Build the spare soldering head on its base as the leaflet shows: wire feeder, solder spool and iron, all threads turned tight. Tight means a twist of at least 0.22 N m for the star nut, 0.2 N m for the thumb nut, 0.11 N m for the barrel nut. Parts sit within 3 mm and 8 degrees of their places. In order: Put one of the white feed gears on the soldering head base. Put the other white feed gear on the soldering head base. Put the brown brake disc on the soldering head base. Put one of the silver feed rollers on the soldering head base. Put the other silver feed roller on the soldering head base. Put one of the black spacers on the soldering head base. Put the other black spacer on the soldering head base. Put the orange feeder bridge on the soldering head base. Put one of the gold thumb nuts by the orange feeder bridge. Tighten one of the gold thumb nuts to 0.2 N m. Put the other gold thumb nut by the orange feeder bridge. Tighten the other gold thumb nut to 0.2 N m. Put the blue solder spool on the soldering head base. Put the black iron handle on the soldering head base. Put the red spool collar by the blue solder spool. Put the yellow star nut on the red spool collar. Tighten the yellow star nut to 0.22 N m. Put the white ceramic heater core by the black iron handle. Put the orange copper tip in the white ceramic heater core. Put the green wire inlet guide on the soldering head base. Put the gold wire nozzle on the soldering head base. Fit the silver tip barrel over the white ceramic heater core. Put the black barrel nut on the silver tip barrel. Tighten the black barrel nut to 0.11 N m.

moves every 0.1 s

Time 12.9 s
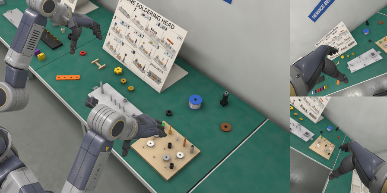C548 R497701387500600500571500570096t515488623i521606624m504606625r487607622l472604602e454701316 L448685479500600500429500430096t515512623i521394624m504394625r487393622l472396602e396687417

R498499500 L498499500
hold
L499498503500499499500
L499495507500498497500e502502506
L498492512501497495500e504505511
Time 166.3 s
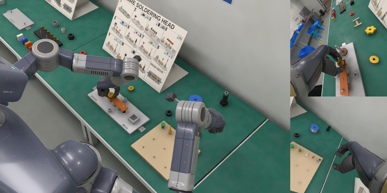C548 R550726414500600500573500568030t515524624i524569625m506569625r490540566l478539559e525715329 L463760487500600500588500452022t515473624i524435626m506436626r490460566l479461559e411694472

Lt500496500i500501500m500506500e502496499
Lt500501500m500503500
Lt500494498i499504498m500502498r500500499
Lt501487497i499508498m500505497r500500497l500500497
Lt501487497i499507498
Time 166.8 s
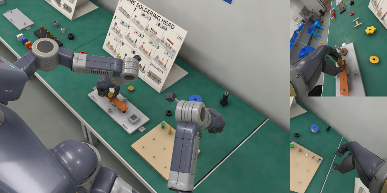C548 R550726414500600500573500568030t515524624i524569625m506569625r490540566l478539559e525714328 L463759487500600500588500452019t515472624i524437625m506438625r490460565l479461559e411693472

L499499500500503500500r500500497
L499499500500523499500i499507498m500506498r500500497l501499498
L499499500500544499500t501488497m500506497l501499498e478485514
L499499500500552500500t501487496i499508498m500507497r500500497l501499498
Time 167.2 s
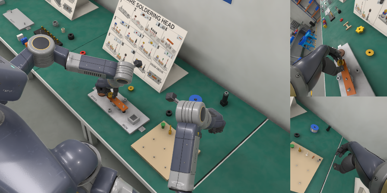C548 R550726414500600500573500568030t515524624i524569625m506569625r490540566l478539559e525715328 L463759487500600499566499425018t515471624i524437625m506438626r490460561l479460555e406690476

L499499500500553500500t501486496i498509498m500508497r500500497l500500498
L499499500500552499500t501484495i498509497m500508497l500500498
L499499499500552499500r500499497l500500498e456487514
L499499499500553500500l500499498
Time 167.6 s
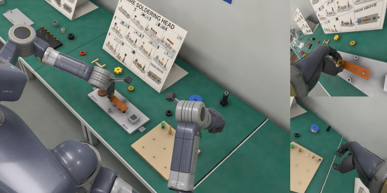C548 R550726414500600500573500568030t515524624i524569625m506569625r490540566l478539559e525715329 L463760487500600500491500400018t515471624i523437625m506438625r490460558l479460553e388684482

L499499499500552500500e452494509
L499499499500548499500e457495505
L499499498499545499500r500499499l500499499
L499499498499540500500e472499501
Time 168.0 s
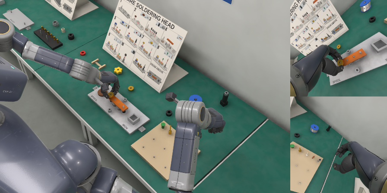C548 R550726414500600500573500568030t515524624i524569625m506569625r490540566l478539559e525715329 L463760487499600500425499434018t515470624i524437625m506438626r490459557l478458551e370681485

L499500498499534499500
L499500498499530499500i499510497m500509496r499498499
L499499498499529500500
L499499499499529500500
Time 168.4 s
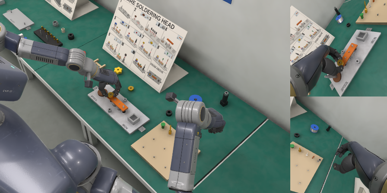C548 R550726414500600500573500568030t515524624i524569625m506569625r490540566l478539559e525715328 L463760487499600501403499478018t515470624i524437625m506438626r490457556l478458551e363684485

L500499499499530500500e494538502
L499499498499530500500
L499499498499533500500
L499499498500539500500
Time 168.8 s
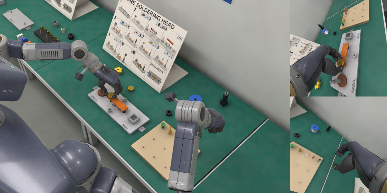C548 R550726414500600500573500568030t515524624i524569625m506569625r490540566l478539559e525715328 L463760487499600500403499525018t515470624i524437625m506438625r490457556l478458551e362699485

L499499498500544500500
L498499498500549500500t503484495e543510497
L498499499500552500500
L498500499500553500500e561495489
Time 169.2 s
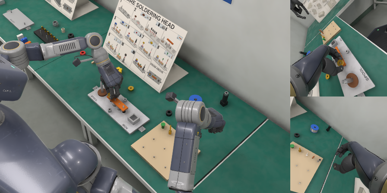C548 R550726414500600500573500568030t515524624i524569625m506569625r490540566l478539559e525715328 L463760487500600501445500583018t515471624i524437625m506438625r490457556l478458551e380705484

L498499498500550500500
L498498498500531501500
hold
L497499499
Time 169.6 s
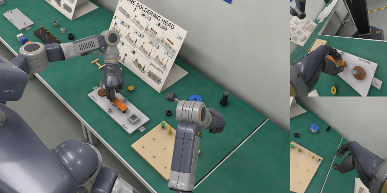C548 R550726414500600500573500568030t515524624i524569625m506569625r490540566l478539559e525715328 L463760487500600500489500599018t516472624i524438625m506439625r490457556l478458551e397703480

L497499499501500500500
hold
L499499499500500500500i498507498m499506497
hold
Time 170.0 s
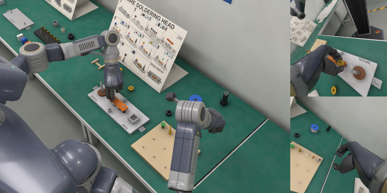C548 R550726414500600500573500568030t515524624i524569625m506569625r490540566l478539559e525715328 L463760487500600500489500599018t516472624i524438625m506439625r490457556l478458551e397703480

L498499499
hold
L499499499500500500500
hold
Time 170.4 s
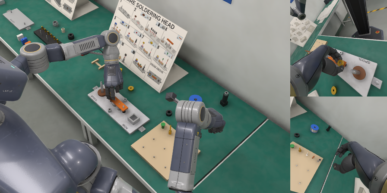C548 R550726414500600500573500568030t515524624i524569625m506569625r490540566l478539559e525715328 L463760487500600499490501599018t516471624i523438625m505439625r490457556l478458551e397703479

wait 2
Lt501483495m500505498
Lt500492498i500504499m500503499
Lt500501500i500499500m500499500
Lt500502500i500498500m500498500
Lt500502500i500497500m500497500
Lt500503500i500496500m500496500
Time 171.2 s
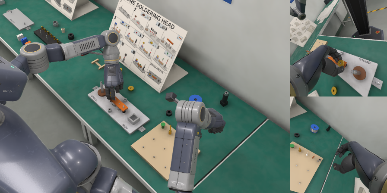C548 R550726414500600500573500568030t515524624i524569625m506569625r490540566l478539559e525715328 L463759487500600499490501599023t516475624i524436625m505438625r490457556l478458551e397703479

L498500500t500503500i500495500m500494500r500502502l500501502
Lt499503500i500496500m500494500r500501504l500501503
Lt499500500m501496500r500502507l500501504
Ll501502506
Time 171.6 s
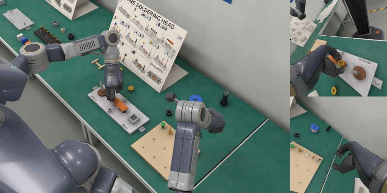C548 R550726414500600500573500568030t515524624i524569625m506569625r490540566l478539559e525715328 L463760487500600499490501599031t515477624i524431625m506431625r490459559l478459554e397703479

hold
Lr500500502l500501502
L497499500501499500500r500500502l500500502
L497499500501485500500
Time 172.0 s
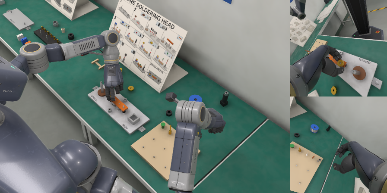C548 R550726414500600500573500568030t515524624i524569625m506569625r490540566l478539559e525715328 L463760487500600500489500599030t515476624i524431625m506431625r490459564l478460558e397703480

L498500500501464500500r500500502
L498500500500451500500e443508513
L498498500500447500500
L498498499500447499500l501501500e448499505
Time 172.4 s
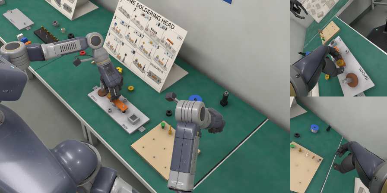C548 R549726414500600500573500568030t515524624i524569625m506569625r490540566l478539559e525715328 L463760487498600501430498571030t515476624i524431625m506431625r490459565l478460559e375706484

L499499499500449499500e457485503
L500499499500455499500e474463503
L500499499500464499500e488448501
L499499500500469499500e501448498
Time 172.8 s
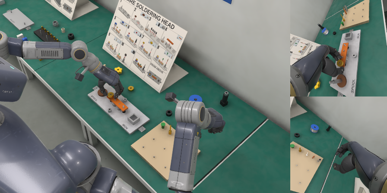C548 R550726414500600500573500568030t515524624i524569625m506569625r490540566l478539559e525715329 L463760487499600500401499512030t515476624i524431625m506431625r490459566l479461559e362691485

L499499500500471499500
L499500499500472500500
L499500499500473500500
L499499499500474499500
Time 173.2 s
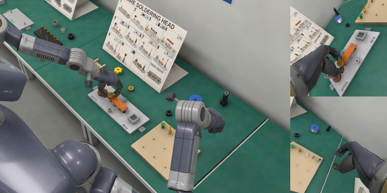C548 R550726414500600500573500568030t515524624i524569625m506569625r490540566l478539559e525715329 L463760487499600500405499469030t515476624i524431625m506431625r490459566l479461559e368672482

L499499499499474499500
L499499499499469500500
L499499500500462500500
L500499500501457500500e531505498
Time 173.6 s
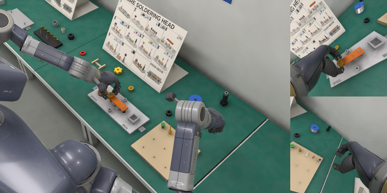C548 R550726414500600500573500568030t515524624i524569625m506569625r490540566l478539559e525715329 L462760487500600499430499429030t515476624i524431625m506431625r490459566l479461559e376670481

L500499500500452500500e541506494
L500500499500448500500
L499500499500446501500e547514489
L498500499500446501500
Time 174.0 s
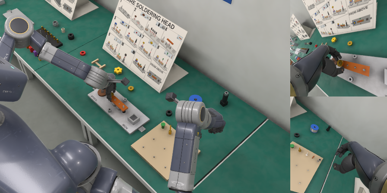C548 R550726414500600500573500568030t515524624i524569625m506569625r490540566l478539559e525715329 L463759487501600500500500400030t515476624i524431625m506431625r490459566l479461559e394673478

L498500498500447501500e540519486
L498501498499447501500
L498500499499446500500e532522485
L498500498499451500500
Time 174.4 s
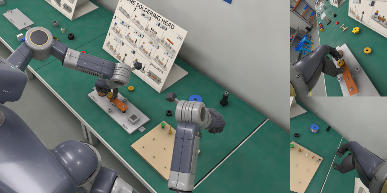C548 R550726414500600500573500568030t515524624i524569625m506569625r490540566l478539559e525715329 L463759487501600500573499432030t515476624i524431625m506431625r490459566l479461559e410682473

L498500498500472501500
L498501499500492501500
hold
hold
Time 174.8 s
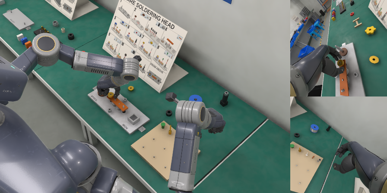C548 R550726414500600500573500568030t515524624i524569625m506569625r490540566l478539559e525715328 L463760487500600500588500452030t515476624i524431625m506431625r490459566l479461559e413686470

Lt500495500i500505500m500504500
hold
Lt500495500i500505500m500504500
Lt500495500i500505500m500504500
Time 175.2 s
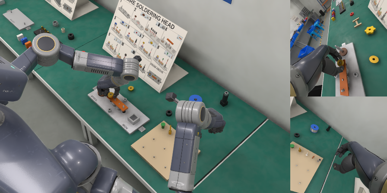C548 R550726414500600500573500568030t515524624i524569625m506569625r490540566l478539559e525715328 L463760487500600500588500452022t515472625i524435626m506434625r490459566l479461559e413686470

Lt500501500i500501500m500504501
L498499500500499499500t500501500m500504501
Lt500495499i499504499m500501499
L499499500500500500500t501487497i499506498m500502498r500500498l500499498
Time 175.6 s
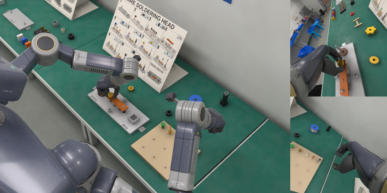C548 R550726414500600500573500568030t515524624i524569625m506569625r490540566l478539559e525715328 L463760487500600500588500453021t515473625i524436626m506437626r490460566l479461559e413686471

Lr500500497l501500497
L499500499500504500500t501487496i499506498m500504498
L499499500500523500500i499507498r500500497l501499497
L498499501500543500500i499508498r500500497l501500497e481480510
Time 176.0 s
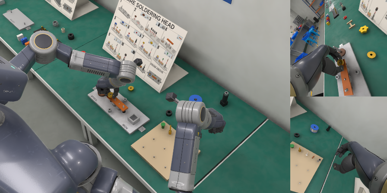C548 R550726414500600500573500568030t515524624i524569625m506569625r490540566l478539559e525715328 L463760487500600500574500432019t515470624i524436625m506436625r490460562l479460556e411684472

L498499500500552499500t502488497m499505498
L499499500500553499500t502485496i499509498m499506498r500499497l500500498e468477513
L499499500500553500500t502484495l500500498
L499499500500552500500t502483495i498510497m500506498r500499497e460485513
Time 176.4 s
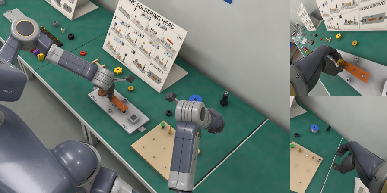C548 R550726414500600500573500568030t515524624i524569625m506569625r490540566l478539559e525715329 L463760487500600500500500400018t515470624i524436626m506438625r490459559l479460553e397674477

L500499500500552499500l500499498e458488511
L499499499500553499500r500499498
L499499499499551500500e458495507
L499500498499548500500e468491502
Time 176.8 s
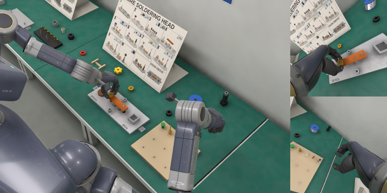C548 R550726414500600500573500568030t515524624i524569625m506569625r490540566l478539559e525715329 L462760487499600500429499430018t515470624i523436626m506438625r490458557l478459551e378670481

L499500498499540499500r500499499l500499500e480491499
L499499498499530499500
L500499498499525499500
L500500498500525500500e482527509
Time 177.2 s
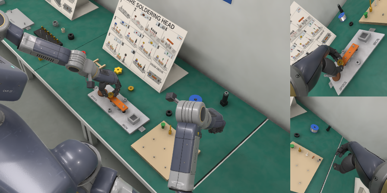C548 R550726414500600500573500568030t515524624i524569625m506569625r490540566l478539559e525715328 L463760487499600500405499470018t515470624i523436626m506437625r490457556l478459551e370669481

L500499498500526500500e478547512
L500499498499528500500t502486496e477560510
L500499498499529500500t502484495e486563506
L500499498500531500500m500506497e499559501
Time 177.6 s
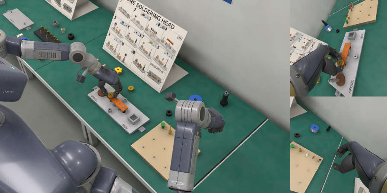C548 R550726414500600500573500568030t515524624i524569625m506569625r490540566l478539559e525715329 L463760487499600500401499512018t515470624i523436626m506437625r490457556l478459551e361692485

L499499498500537500500e513556497
L499499498500545500500
L499500498499550500500
L499500498500552500500
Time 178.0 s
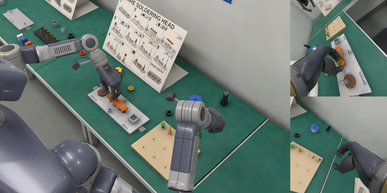C548 R550726414500600500573500568030t515524624i524569625m506569625r490540566l478539559e525715328 L463760487500600500431500573018t514470624i523436626m506437624r490457556l478459551e372709484

L498500498500553500500e560489492
L498499498501553501500
L498499498501538501500
L498499498
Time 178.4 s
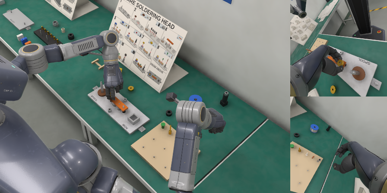C548 R550726414500600500573500568030t515524624i524569625m506569625r490540566l478539559e525715328 L463760487500600500488500599018t514471624i523437625m506438624r490457556l478459551e395704480

L498498499501503500500
hold
L498499499500500500500
hold
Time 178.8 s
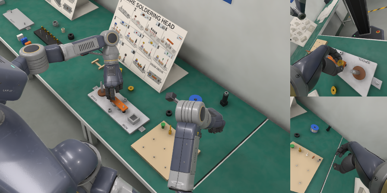C548 R550726414500600500573500568030t515524624i524569625m506569625r490540566l478539559e525715328 L463760487501600499489501599018t514471624i523437625m506438624r490457556l478459551e396704479

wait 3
Lt501491498i500505499m500502500
Lt500499500i500500501m500501500
Lt500501500i500498500m500498500
Lt500502500i499497500m500497500
Lt500502499i500496499m500495499
Lt500503500i500495500m500496500
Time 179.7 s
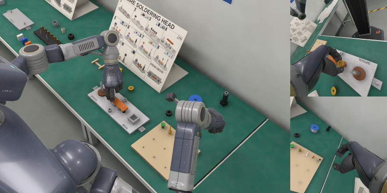C548 R550726414500600500573500568030t515524624i524569625m506569625r490540566l478539559e525715328 L463760486501600499489501599025t514475625i523435626m506435624r490457556l478459551e397704479

Lt500503500i500497500
Lt501501500i500497500r500501501l500501501
Lm500498501r500503503l500501504
L498500500501500500500t501499500r500502506l500501503
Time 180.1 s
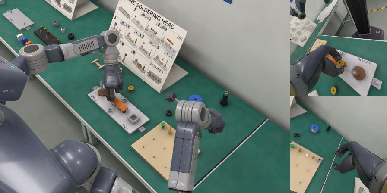C548 R550726414500600500573500568030t515524624i524569625m506569625r490540566l478539559e525715328 L463760487500600500489500599030t515477624i523431625m506432625r490459558l478460553e397704479

L498500500501487501500m501498501r500501504l501501506
L498499500501466501500r500500503
L498499500500452500500m500498500r500500502l501501504e445511513
L498499500500447499500m500499500r500500502
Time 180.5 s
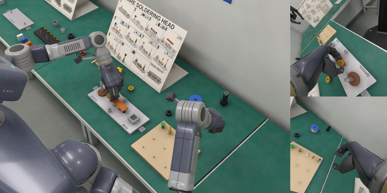C548 R550726414500600500573500568030t515524624i524569625m506569625r490540566l478539559e525715328 L463760487499600501439498579031t515476624i523430625m506430625r490460563l479461558e382707483

L499499499500448499500r500500502e448505504
L499499498500451499500r500500502l500500501
L499499498500455499500r500500502e467489501
L499499499500459499500r500500502
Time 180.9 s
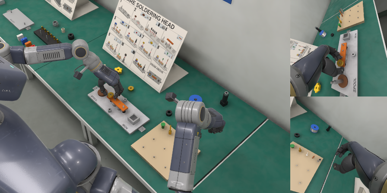C548 R550726414500600500573500568030t515524624i524569625m506569625r490540566l478539559e525715328 L463760487499600501402499518031t515476624i523431625m506430625r490460565l479461560e362706484

L499500499500463499500i501499500
L500500499500465499500
L499499499499465500500
L499499499499465500500
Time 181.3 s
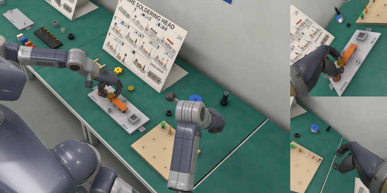C548 R550726414500600500573500568030t515524624i524569625m506569625r490540566l478539559e525715328 L462760487499600499406499465031t515476624i524430625m506430625r490460566l479461560e360698485

L499500499500464500500
L500499500500460500500
L500499500500455500500
L500500500501451500500e543505498
